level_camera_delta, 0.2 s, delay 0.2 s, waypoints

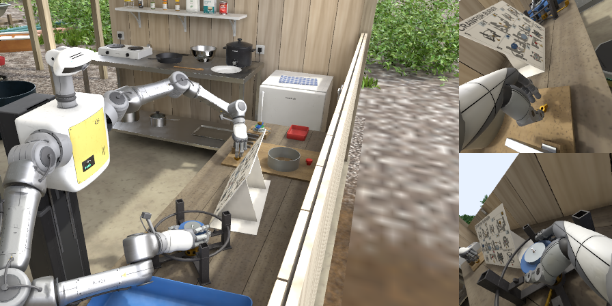R -115 811 1040, 10 39 91, 99 1 -12, 87, tips 12 10 135, 25 112 135, 7 114 135, -11 113 131. L 65 879 1750, 0 100 0, -20 0 98, 25, tips 15 -30 134, 25 -71 135, 7 -71 135, -11 -43 71. Base. Camera 933, 1 45 89, 100 -3 0

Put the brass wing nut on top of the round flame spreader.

R497500500500500499485t505532495i500500500m501477500r500500500 L502521501500500500483t502484496i499508497m500508497r500500498 B500500500
